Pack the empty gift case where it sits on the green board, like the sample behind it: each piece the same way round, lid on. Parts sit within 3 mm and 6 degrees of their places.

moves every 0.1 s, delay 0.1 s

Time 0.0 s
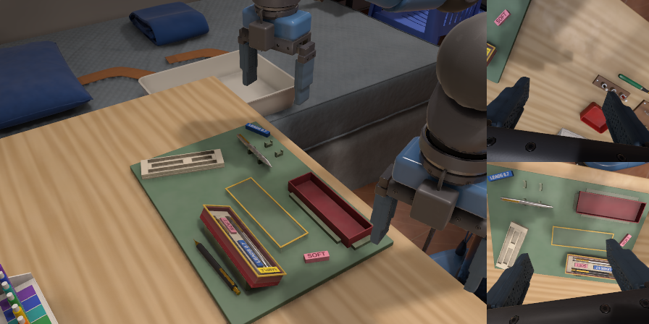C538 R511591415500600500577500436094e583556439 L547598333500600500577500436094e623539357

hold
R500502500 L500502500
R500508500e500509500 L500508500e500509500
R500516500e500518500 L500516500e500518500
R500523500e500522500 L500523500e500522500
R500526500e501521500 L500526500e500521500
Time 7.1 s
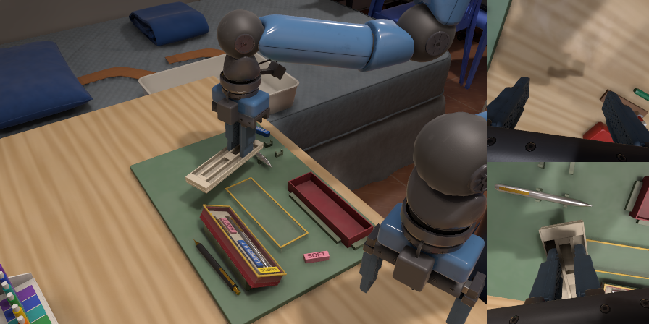C538 R498629423496600501584504446020e576578438 L547620333500600500577500436094e623562357

R546506474499453502500
R546510474499453502500
R545512475499454501500
R541512477499458501500
R528509484499471501500
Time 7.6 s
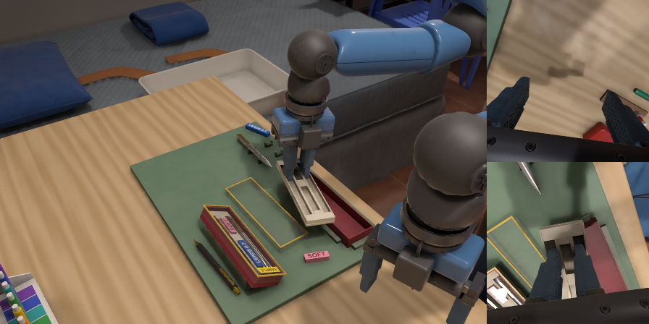C538 R523634409493600496595508531020e598579444 L547620333500600500577500436094e623562357

R515505492499484500500
R506502496499493500500
hold
R500500500
hold
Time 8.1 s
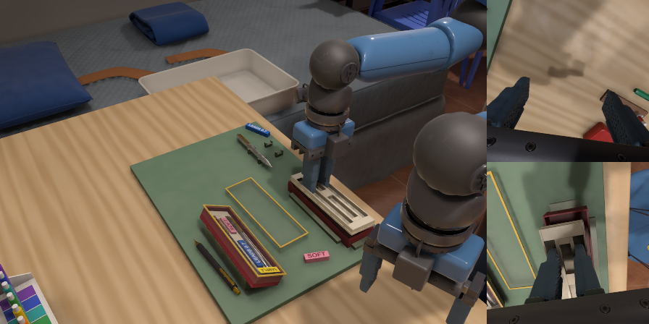C538 R529636406494600493585509551020e603578448 L547620333500600500577500436094e623562357

hold
R500501502
R500503504500501499500
R500503505
R500502504
R501502503
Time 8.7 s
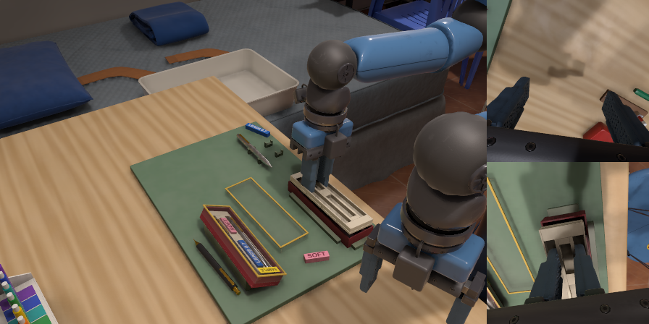C538 R529637407495600493586508550020e603578448 L547620333500600500577500436094e623562357

R501501502
R501500502
R500500502501500499500
R500502501504500497500
R499503500506500496500
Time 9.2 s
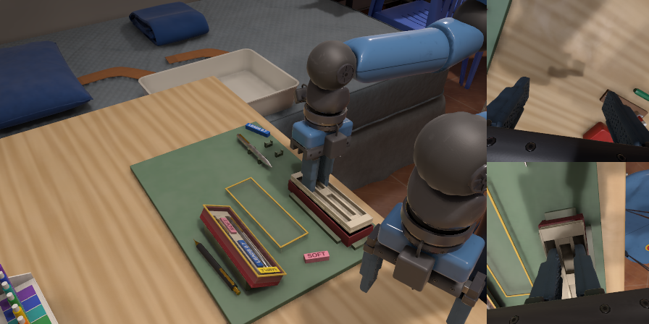C538 R529637408496600495586506550020e604578448 L547620333500600500577500436094e623562357

R499503499504500497500
R500503499502500498500
R501503500
R500504500
R500505500
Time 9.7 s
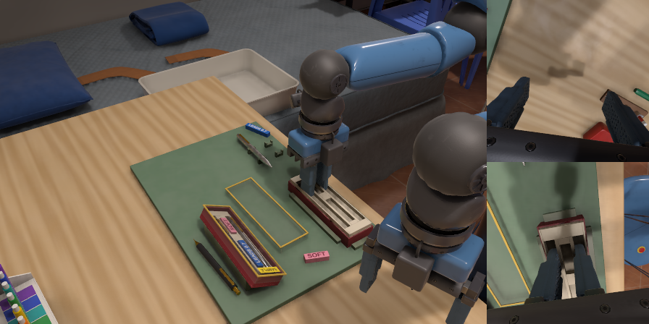C538 R529639408500600500586500551020e599578446 L547620333500600500577500436094e623562357

R500505500
R500505500
R500504500
R500503500500500500510
R500501500500500500503
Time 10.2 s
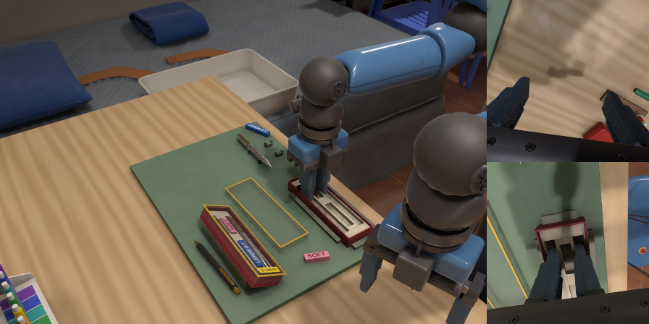C538 R529642408500600500586500551020e599578446 L547620333500600500577500436094e623562357

hold
hold
hold
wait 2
R500492500
R500484500
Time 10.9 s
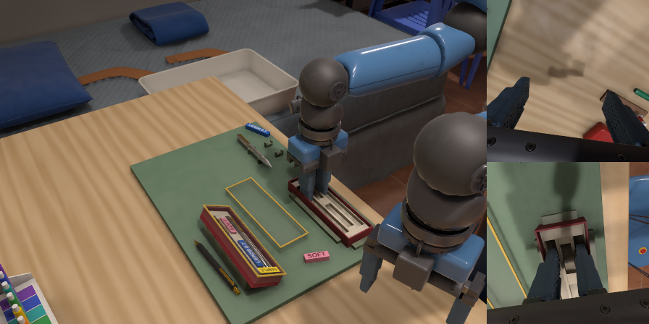C538 R529642408500600500586500551023e599578446 L547620333500600500577500436094e623562357

R500482500
R501485499500499500500
R500491495500495500500
R499497488500489500500
R498500474500476500500
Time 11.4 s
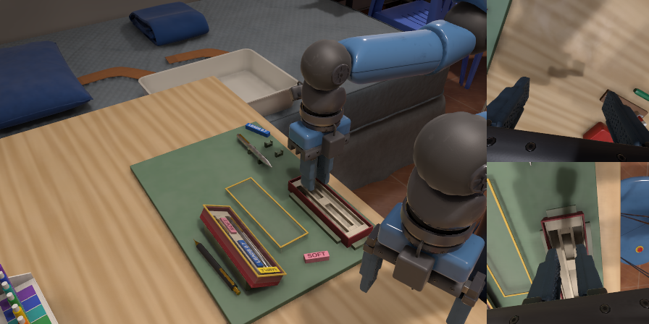C538 R529635407500600500585500553023e599579446 L547620333500600500577500436094e623562357

R498500461500463500500
R497500453500455500500
R497501450500453500500
R497504451500454500500
R498507456500458499500
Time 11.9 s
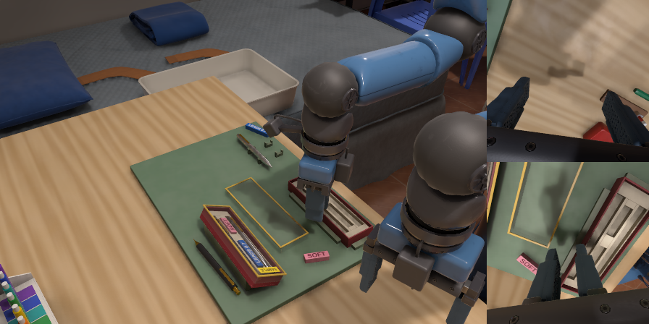C538 R527635386500600501531500595023e588579439 L547620333500600500577500436094e623562357

R499509469499470499500
R499508483499483500500
R499505494499493500500
hold
hold
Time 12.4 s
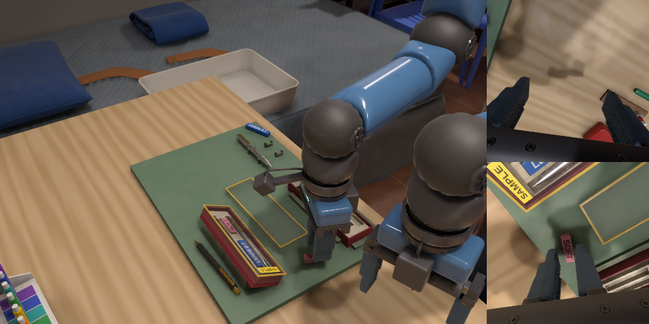C538 R526639371500600500483500599023e580578430 L547621333500600500577500436094e623562357

hold
hold
R500502500
R499505500500501501500
R499505500
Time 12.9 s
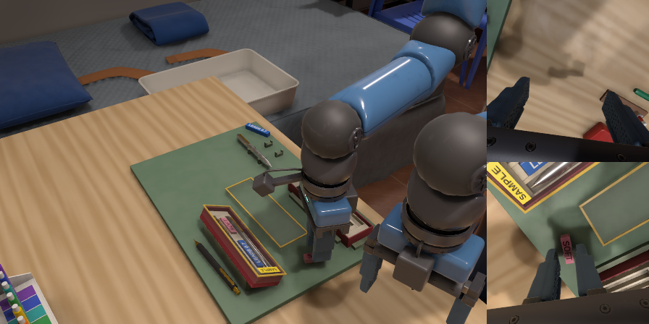C538 R526640372500600500484500599023e580578430 L547620333500600500577500436094e623562357

R500505500
R500505500
R500504500
R500503500
hold
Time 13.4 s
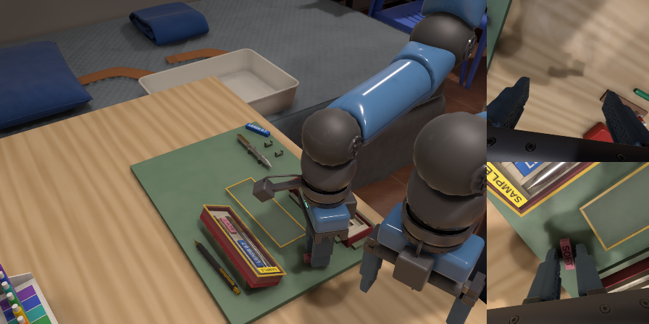C538 R526643372500600500484500599023e580578430 L547620333500600500577500436094e623562357

hold
R500500500500500500486
hold
hold
hold
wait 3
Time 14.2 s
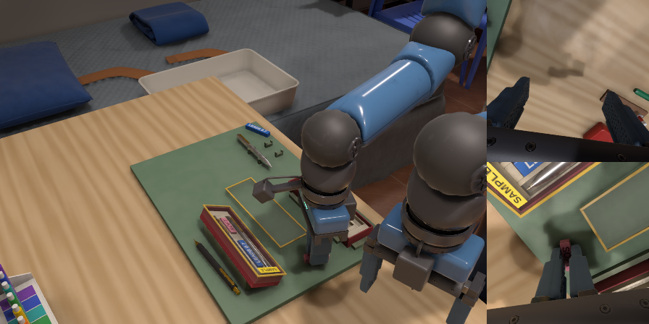C538 R526643372500600500484500599011e580578430 L547620333500600500577500436094e623562357

R500499501500500500497
hold
R500500500
hold
R500499500500501500500
R500492501500504500500
R500484503499510500500
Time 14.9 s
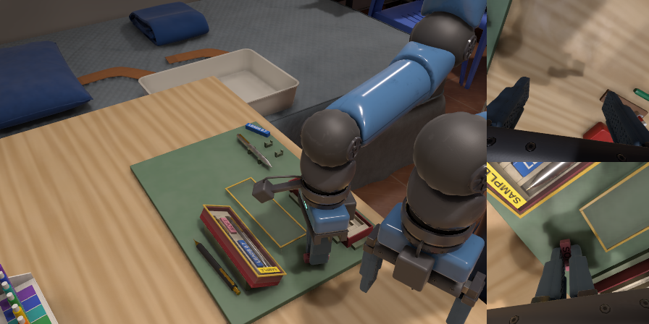C538 R526643372500600500485500599011e580578430 L547620333500600500577500436094e623562357

R501479506499522499500
R501479510498535499500
R501486512498542500500
R501495512498545500500
R500499512498546500500
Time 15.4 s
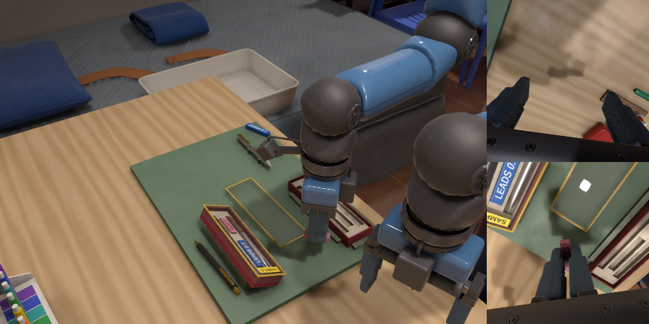C538 R526634376499600497534503594011e583578434 L547620333500600500577500436094e623562357

R499500513498547501500
R500500513498547501500
R500500513498546501500
R500500513499546502500
R500500514500546502500
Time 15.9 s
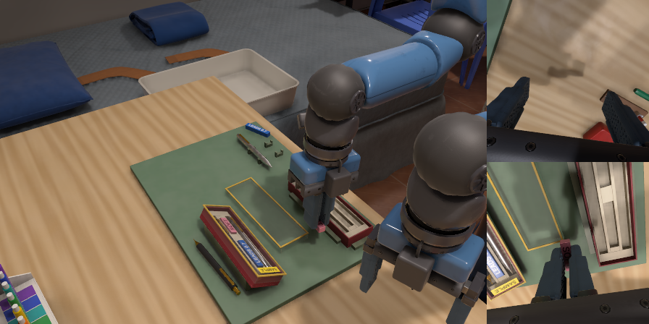C538 R526634383494600496596507525011e589579440 L547620333500600500577500436094e623562357

R500500514500546502500
R500500514500547503500
R500500514500547503500
R500499514500546502500
R501499515501546502500
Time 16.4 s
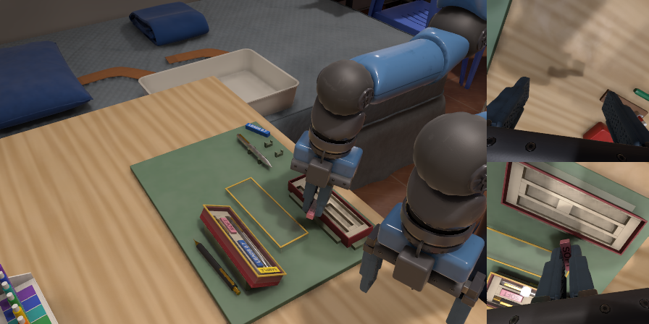C538 R526634390489599503585511449011e592579442 L547620333500600500577500436094e623562357

R501500515502547502500
R502500514502547502500
R502500514502546502500
R502500514502546501500
R502499514502547501500
